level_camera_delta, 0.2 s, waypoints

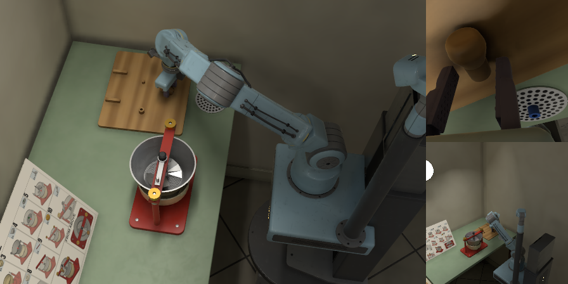R -66 1436 1163, 1 100 0, 47 0 88, 39. Base. Camera 1473, 4 84 55, 100 -4 0

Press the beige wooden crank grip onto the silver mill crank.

R499503501487500477500
